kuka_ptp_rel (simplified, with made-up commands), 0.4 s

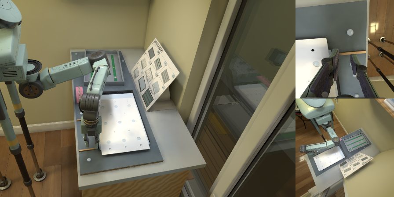R joints -3 109 79 110 -112 -94 -12, 476 -364 65, -1 1 -100, -99 14 1, 26. Torso joints 617. Base. Camera 396 -1060 913, 32 71 -63, 94 -31 13

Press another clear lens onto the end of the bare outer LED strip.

PTP_REL {A1 8.31, A2 -0.86, A3 2.77, A4 -5.18, A5 1.99, A6 0.45, A7 -2.48}
